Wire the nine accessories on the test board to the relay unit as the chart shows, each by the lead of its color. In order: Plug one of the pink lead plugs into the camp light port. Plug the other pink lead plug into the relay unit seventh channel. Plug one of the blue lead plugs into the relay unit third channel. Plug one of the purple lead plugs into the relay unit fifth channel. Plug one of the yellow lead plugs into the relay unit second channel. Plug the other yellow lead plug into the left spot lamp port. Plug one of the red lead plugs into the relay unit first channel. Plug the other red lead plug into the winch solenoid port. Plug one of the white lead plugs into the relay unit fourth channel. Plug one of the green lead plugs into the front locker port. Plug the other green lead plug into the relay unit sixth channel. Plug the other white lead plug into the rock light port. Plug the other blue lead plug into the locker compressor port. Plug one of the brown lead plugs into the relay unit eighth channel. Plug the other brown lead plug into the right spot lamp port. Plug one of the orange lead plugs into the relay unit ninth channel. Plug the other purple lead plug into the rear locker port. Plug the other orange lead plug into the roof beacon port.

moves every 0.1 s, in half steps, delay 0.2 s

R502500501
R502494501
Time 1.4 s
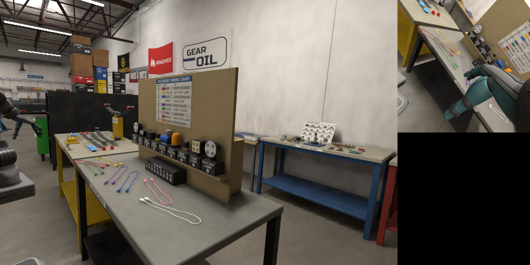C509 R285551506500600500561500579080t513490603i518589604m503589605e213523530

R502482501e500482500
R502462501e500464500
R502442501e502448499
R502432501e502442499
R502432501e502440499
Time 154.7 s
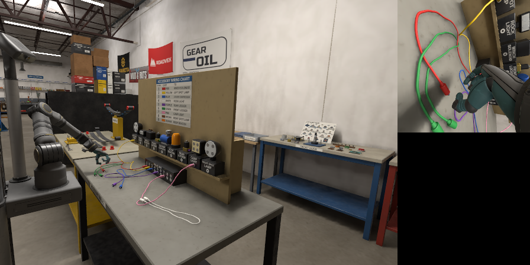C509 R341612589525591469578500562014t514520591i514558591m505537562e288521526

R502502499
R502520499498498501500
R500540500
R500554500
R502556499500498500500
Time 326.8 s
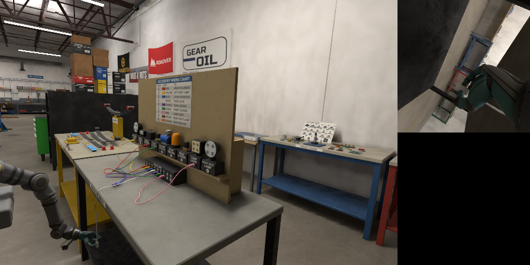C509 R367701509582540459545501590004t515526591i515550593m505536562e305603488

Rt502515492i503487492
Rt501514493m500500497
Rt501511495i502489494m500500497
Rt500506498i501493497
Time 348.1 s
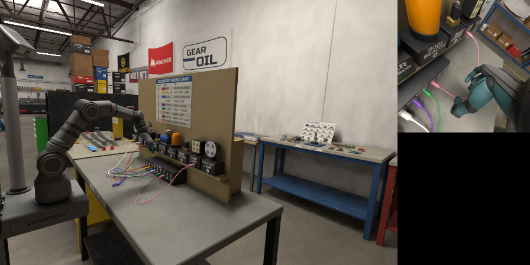C509 R427576548500597526569519430032t513509593i513571595m506536562e369512484

R413534453464432504500
R411542453463432502500
R410554452463432500500
R410564452464432497500
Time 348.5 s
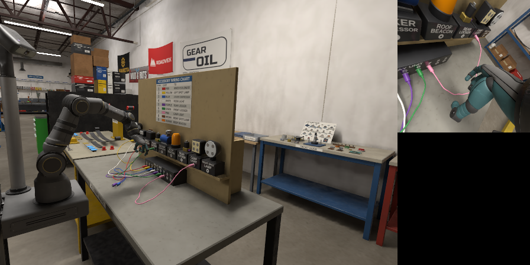C509 R416579542493599511586512451037t513505595i513574596m506536562e363508479

R413580453465434495500
R416592456467438494500
R430608463474448495500
R447616471481460497500
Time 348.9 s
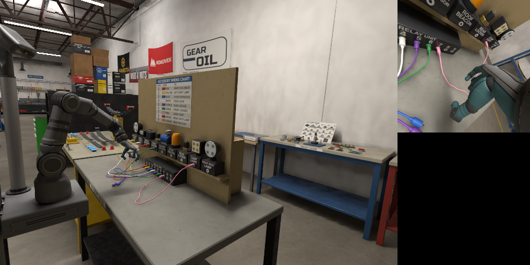C509 R403588534494599490598504482037t513505595i513574596m506536562e355505475

R466610480487474499500
R483594490
R493564496
R498536499500498500500
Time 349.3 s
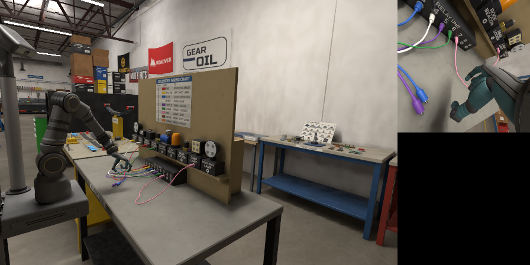C509 R394604529501597477600500506037t513505595i513574596m506536562e356506477

hold
hold
hold
hold
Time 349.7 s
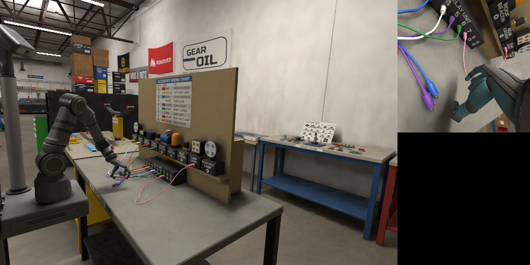C509 R393612528502597476600500508037t513505595i513574596m506536562e359508482

R510508499501496489500t500498503i500503503
R516516500503494481500t501494508i500508509
R518524499505490474500t502488509i500512508
R518524499507490473500t501487505i500510503
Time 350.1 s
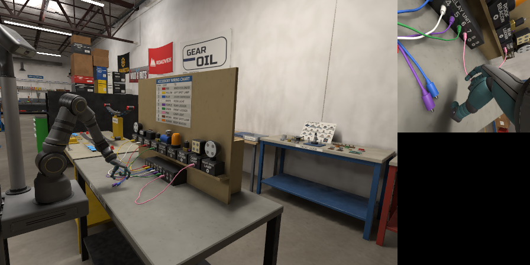C509 R393612528504597476600498509039t512504597i513576598m506536562e360508482

R513518501t500491501i501506500
Rt499496499i500503499
hold
hold
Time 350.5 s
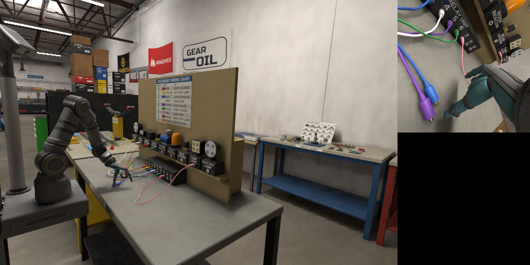C509 R396616528517596479598486513059t514491604i513589604m506536562e361510486

R502498499499500498500
hold
hold
R502500499
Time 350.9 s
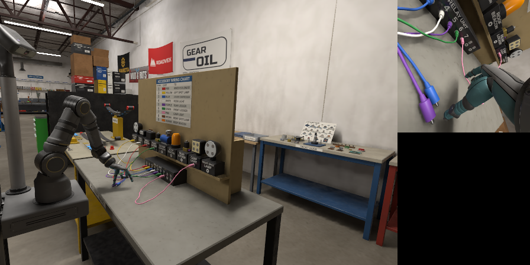C509 R396616528518596480598484514060t513490603i513589603m506536562e361510486

hold
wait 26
R502514499
R502526501
R504528507e525518522
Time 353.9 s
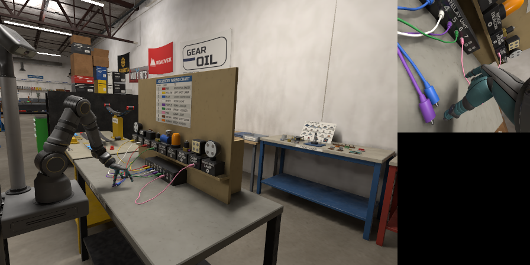C509 R396616528519596480598484513060t513490603i513589603m506536562e361510486

R506522513
R512512515
R521504515
R531500515
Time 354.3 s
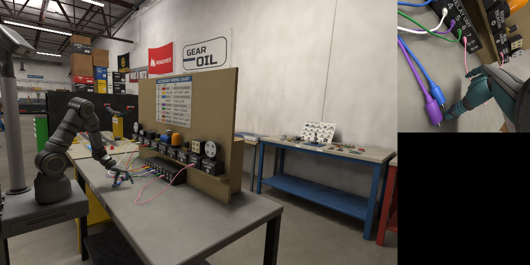C509 R397620530519596480598484513060t513490603i513589603m506536562e365513490

R539500514
R547500512
R556500514
R559500513
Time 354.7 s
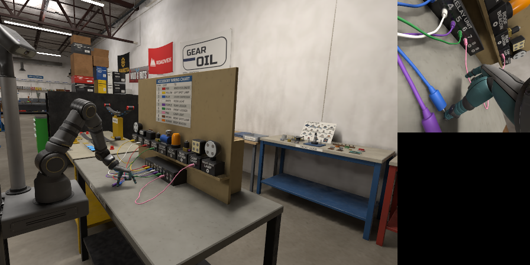C509 R401620532519596480598484513060t513490603i513589603m506536562e366514491

R562496515
R555490510
R543480505t500507501i500493501
R519466501498496501500t500510498i500486495
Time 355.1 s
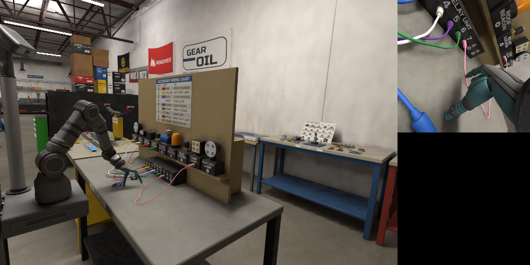C509 R410620534518596479598484513060t513490603i513589603m506536562e370515491

R498458499495492503500t500514493i500483489
R475462507487484506500t500513487i500487487
R460474519480474510500t500511489i501490492
R448484529474468511500t500511493i501490497
